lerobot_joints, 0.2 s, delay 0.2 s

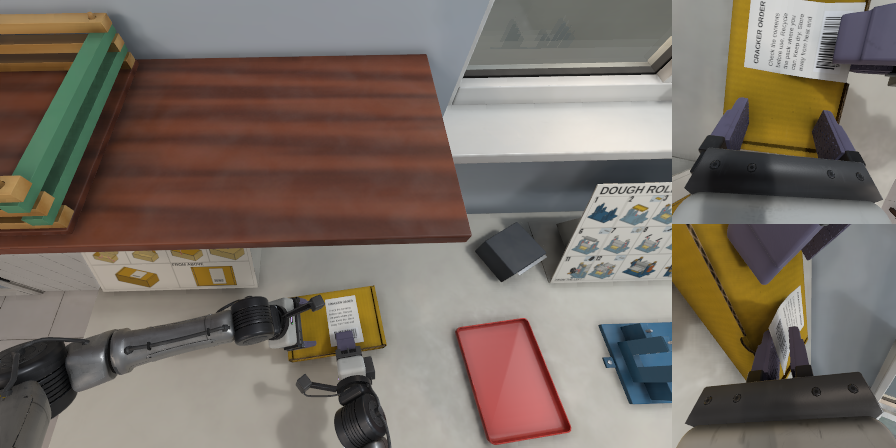R joints -31 -5 -28 109 -50 -27 -53, 310 -20 91, 86 14 -48, 48 7 88, 15. L joints 36 40 -84 111 43 -48 -9, 346 74 88, 11 -49 -87, -99 -16 -3, 80. Torso joints 517. Base. Head 0 63. Camera 223 0 847, 45 0 -89, 0 -100 0
{"right_j1.pos": -30.8, "right_j2.pos": -4.9, "right_j3.pos": -28.2, "right_j4.pos": 109.0, "right_j5.pos": -49.5, "right_j6.pos": -26.6, "right_j7.pos": -53.3, "right_grip.pos": 16, "left_j1.pos": 36.0, "left_j2.pos": 40.5, "left_j3.pos": -84.3, "left_j4.pos": 111.0, "left_j5.pos": 43.3, "left_j6.pos": -47.7, "left_j7.pos": -8.8, "left_grip.pos": 85, "t1.pos": 517.3, "forward.pos": 0.0, "left.pos": 0.0, "turn_left.pos": 0.0, "pan.pos": 0.1, "tilt.pos": 63.0}

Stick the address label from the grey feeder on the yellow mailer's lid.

{"right_j1.pos": -34.5, "right_j2.pos": -2.7, "right_j3.pos": -29.4, "right_j4.pos": 113.8, "right_j5.pos": -48.5, "right_j6.pos": -29.2, "right_j7.pos": -54.7, "right_grip.pos": 0, "left_j1.pos": 35.6, "left_j2.pos": 40.1, "left_j3.pos": -84.6, "left_j4.pos": 109.9, "left_j5.pos": 43.1, "left_j6.pos": -47.1, "left_j7.pos": -9.1, "left_grip.pos": 85, "t1.pos": 516.6, "forward.pos": 0.0, "left.pos": 0.1, "turn_left.pos": 0.0, "pan.pos": 0.0, "tilt.pos": 63.0}
